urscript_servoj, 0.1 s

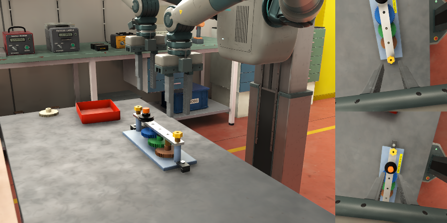R joints 108 17 -111 118 -82 69 7, 473 -19 1000, 0 0 -100, -100 0 0, 37. L joints 110 42 -121 128 91 -67 -7, 474 203 971, 1 0 -100, -100 0 -1, 43. Torso joints 745. Base. Camera 959 1064 1286, -44 -84 -30, -89 46 0
servoj([1.8850, 0.2984, -1.9352, 2.0678, -1.4288, 1.2009, 0.1152]) # right
rq_move(182) # right
servoj([1.9222, 0.7295, -2.1145, 2.2420, 1.5811, -1.1773, -0.1262]) # left
rq_move(170) # left
set_torso([0.745])
set_base([0.000, 0.000, 0.0000])

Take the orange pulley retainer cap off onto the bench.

servoj([1.8065, 0.2873, -1.9940, 2.0590, -1.5360, 1.1565, 0.1444]) # right
servoj([1.9215, 0.7286, -2.1144, 2.2400, 1.5815, -1.1771, -0.1273]) # left
set_base([0.000, 0.000, 0.0001])
